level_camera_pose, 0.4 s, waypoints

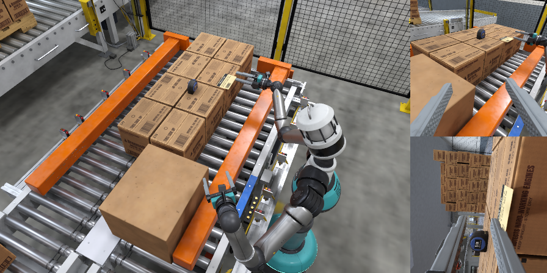R 185 1122 1418, -91 0 42, 0 100 0, 36. L 41 1009 658, -17 30 94, 96 -18 23, 80. Camera 2165, 0 76 65, 100 0 0
R546780604409500542500600500036 L510752414483530594596482523080

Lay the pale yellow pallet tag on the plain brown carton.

R546789604409501542500600500036 L510761414
